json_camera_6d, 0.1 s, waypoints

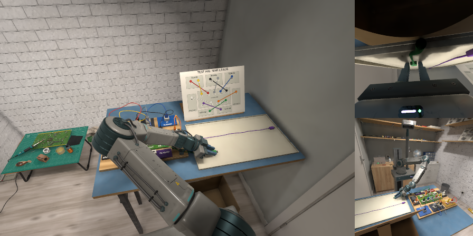R 187 174 888, 82 34 46, -12 -68 72, 23. Base. Head -16 43. Camera 1551, 0 -73 -68
{"arm": {"position": [0.187, 0.174, 0.888], "rotation": [-0.563, 0.647, 0.514, -0.125, -0.681, 0.721], "gripper": 0.023}, "base": [0.000, 0.000, 0.000], "head": [-0.281, 0.747]}

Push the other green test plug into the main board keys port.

{"arm": {"position": [0.187, 0.174, 0.888], "rotation": [-0.567, 0.645, 0.513, -0.126, -0.683, 0.719], "gripper": 0.023}, "base": [0.000, 0.000, -0.001], "head": [-0.277, 0.748]}
